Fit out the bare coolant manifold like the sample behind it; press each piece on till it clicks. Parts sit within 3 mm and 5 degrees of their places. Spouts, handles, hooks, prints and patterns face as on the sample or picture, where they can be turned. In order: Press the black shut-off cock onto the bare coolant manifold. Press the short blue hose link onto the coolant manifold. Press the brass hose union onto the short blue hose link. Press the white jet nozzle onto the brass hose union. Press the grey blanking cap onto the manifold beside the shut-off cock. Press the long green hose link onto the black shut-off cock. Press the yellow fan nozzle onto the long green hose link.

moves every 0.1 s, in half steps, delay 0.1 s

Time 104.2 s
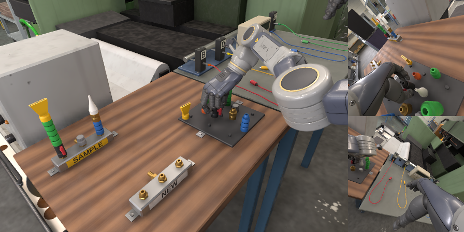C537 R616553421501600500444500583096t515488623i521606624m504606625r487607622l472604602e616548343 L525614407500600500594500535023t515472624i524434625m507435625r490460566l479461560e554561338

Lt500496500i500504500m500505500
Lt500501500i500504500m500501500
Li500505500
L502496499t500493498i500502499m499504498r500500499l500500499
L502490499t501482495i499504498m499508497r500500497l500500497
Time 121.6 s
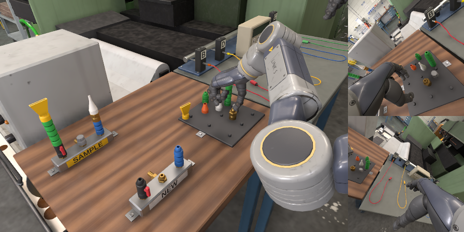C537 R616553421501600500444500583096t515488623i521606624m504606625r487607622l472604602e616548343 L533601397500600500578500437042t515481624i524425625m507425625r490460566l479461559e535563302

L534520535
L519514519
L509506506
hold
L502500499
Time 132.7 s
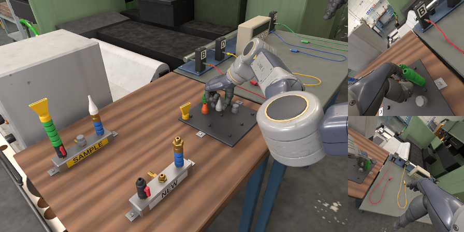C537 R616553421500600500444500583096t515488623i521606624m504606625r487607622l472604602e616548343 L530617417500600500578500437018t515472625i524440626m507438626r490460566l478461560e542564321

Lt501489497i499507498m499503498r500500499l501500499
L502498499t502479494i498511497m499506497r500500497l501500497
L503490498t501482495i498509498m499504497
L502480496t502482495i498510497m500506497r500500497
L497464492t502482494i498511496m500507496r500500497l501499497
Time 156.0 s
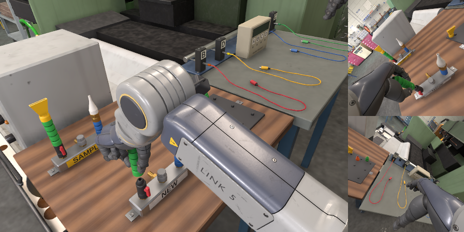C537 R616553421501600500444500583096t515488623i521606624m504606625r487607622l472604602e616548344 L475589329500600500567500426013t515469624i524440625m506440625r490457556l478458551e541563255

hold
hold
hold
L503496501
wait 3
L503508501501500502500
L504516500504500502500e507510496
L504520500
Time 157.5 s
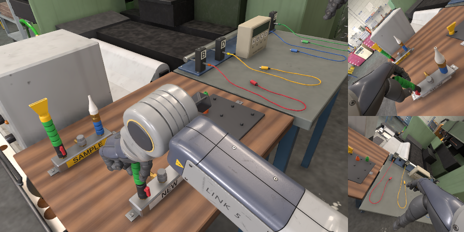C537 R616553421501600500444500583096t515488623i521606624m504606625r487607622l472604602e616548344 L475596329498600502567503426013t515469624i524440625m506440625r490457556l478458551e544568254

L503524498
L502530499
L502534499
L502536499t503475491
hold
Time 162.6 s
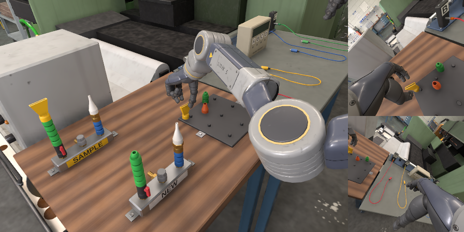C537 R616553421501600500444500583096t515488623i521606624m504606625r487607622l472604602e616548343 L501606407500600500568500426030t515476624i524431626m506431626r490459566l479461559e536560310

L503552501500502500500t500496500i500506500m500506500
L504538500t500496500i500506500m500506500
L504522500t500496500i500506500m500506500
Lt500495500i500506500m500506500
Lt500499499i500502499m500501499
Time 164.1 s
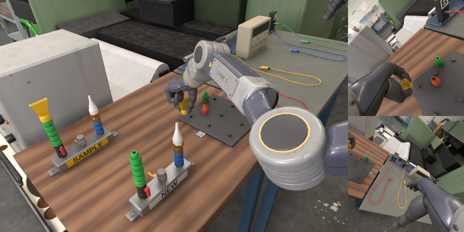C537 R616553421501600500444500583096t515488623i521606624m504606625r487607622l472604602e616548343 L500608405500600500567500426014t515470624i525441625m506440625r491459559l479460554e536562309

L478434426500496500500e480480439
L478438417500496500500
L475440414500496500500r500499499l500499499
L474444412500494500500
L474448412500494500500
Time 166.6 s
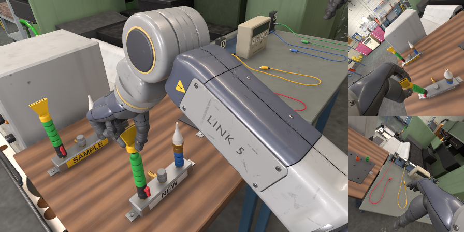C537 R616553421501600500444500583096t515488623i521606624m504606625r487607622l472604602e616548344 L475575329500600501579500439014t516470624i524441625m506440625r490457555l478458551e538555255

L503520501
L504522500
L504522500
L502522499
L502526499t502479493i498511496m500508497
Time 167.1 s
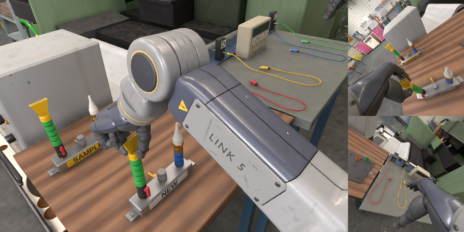C537 R616553421500600500444500583096t515488623i521606624m504606625r487607622l472604602e616548344 L475580330500600502580501440015t516470624i523440626m506441625r490457555l478458551e539559255

L502532499t502477492i498512495m500509496e504510500
L501534497t502475491i498513495m500511495e505508497
L501536497
Lm500511496
hold
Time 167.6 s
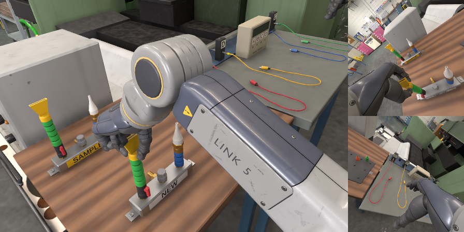C537 R616553421500600500444500583096t515488623i521606624m504606625r487607622l472604602e616548343 L475581330499600503580503440014t516470624i524441625m506441624r490457555l478458551e540559255

hold
L501520497
L501506497
L500498500
L502492499
hold
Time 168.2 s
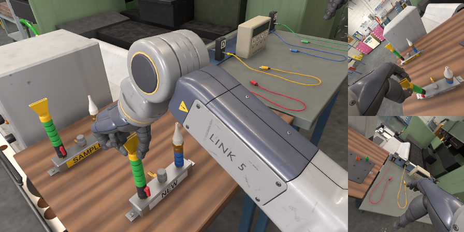C537 R616553421501600500444500583096t515488623i521606624m504606625r487607622l472604602e616548344 L475580330500600502580501440014t516470624i524441625m506441624r490457555l478458551e539558255

L503494498
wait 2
L502498499t501481494i498510497m500508497
L502500499t500493498i499503499m500503499
Lt500501500i500499500m500499500
Lt500502500i500498500m500498500
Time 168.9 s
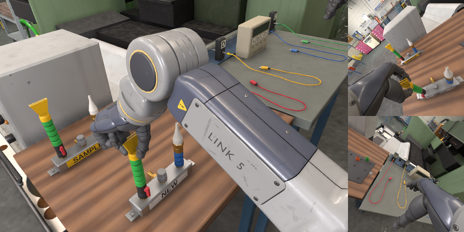C537 R616553421500600500444500583096t515488623i521606624m504606625r487607622l472604602e616548344 L475580330500600502580501440015t516471624i524440626m506441625r490457555l478458551e539558255

L503492501t500503500i500497500m500497500
L504482500t500503500i500496500m500496500
L504464500t499508500i500490500m500490500r500502504l500501504
L506448498t499505500r500501503l500501503
L518442495t499502500r500502507l501502506e492470495
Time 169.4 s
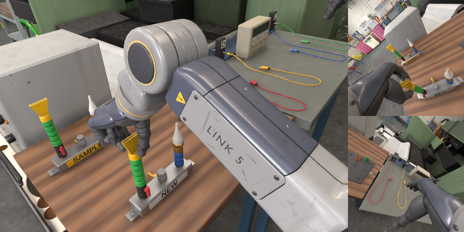C537 R615553421501600500444500583096t515488623i521606624m504606625r487607622l472604602e616548344 L475576329501600502580501440026t516476624i524435626m506435625r490458556l478459551e538556255

L534444490r500501504l501501503e497470488
L556448480e506480477
L576454475r500500502l500500502e516488466
L578468474r500500502
L567484478
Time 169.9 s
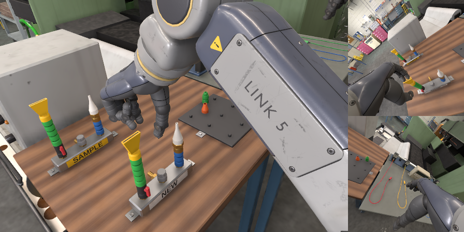C537 R616553421501600500444500583096t515488623i521606624m504606625r487607622l472604602e616548344 L486562326500600502580501440034t515478624i524428626m506429625r490460562l478460557e539550250

L546498487r500500502l500500502
L526504493r500500502
L512504497l501500501
L506502498
hold
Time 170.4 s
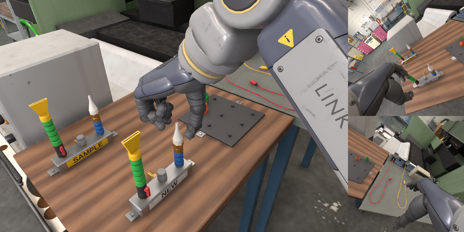C537 R616553421501600500444500583096t515488623i521606624m504606625r487607622l472604602e616548344 L496561322500600502580501440034t515478624i524428626m506429625r490460565l478461559e543552245

hold
hold
hold
hold
hold
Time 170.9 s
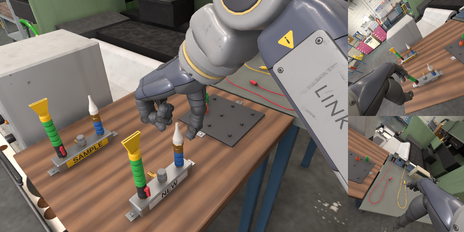C537 R616553421501600500444500583096t515488623i521606624m504606625r487607622l472604602e616548344 L496561322501600502580500440034t515478624i524428626m506429625r490460566l479461559e543552245

hold
hold
hold
hold
hold
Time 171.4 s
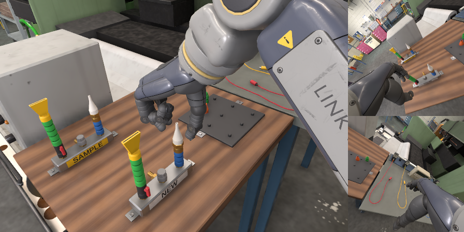C537 R616553421501600500444500583096t515488623i521606624m504606625r487607622l472604602e616548344 L496561322501600502580500440034t515478624i524428626m506429625r490460566l479461559e543552245

done
